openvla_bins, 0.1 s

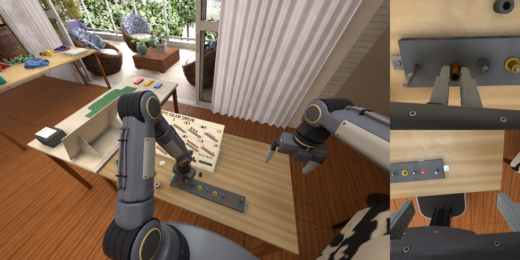R 312 118 503, 0 71 71, 94 25 -25, 110. L -54 275 806, 0 71 71, 89 32 -32, 13. Base. Camera 1598, 0 -71 -71

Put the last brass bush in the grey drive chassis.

128 128 128 128 128 128 255 128 130 130 128 128 128 0 128 128 128
